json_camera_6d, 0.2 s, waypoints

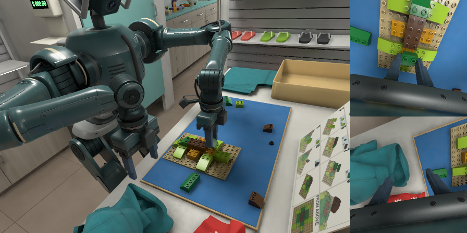R -81 122 578, 10 84 53, 57 -48 66, 73. L 118 76 724, 10 84 53, 51 -50 70, 30. Base. Camera 543, -9 -84 -53
{"right": {"position": [-0.081, 0.122, 0.578], "rotation": [-0.814, -0.238, 0.530, 0.572, -0.485, 0.662], "gripper": 0.073}, "left": {"position": [0.118, 0.076, 0.724], "rotation": [-0.855, -0.202, 0.477, 0.508, -0.504, 0.698], "gripper": 0.030}, "base": [0.000, 0.000, 0.000]}

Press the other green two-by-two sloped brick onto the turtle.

{"right": {"position": [-0.081, 0.122, 0.578], "rotation": [-0.814, -0.237, 0.530, 0.572, -0.485, 0.662], "gripper": 0.073}, "left": {"position": [0.116, 0.079, 0.723], "rotation": [-0.854, -0.202, 0.480, 0.511, -0.503, 0.698], "gripper": 0.000}, "base": [0.001, -0.001, 0.000]}
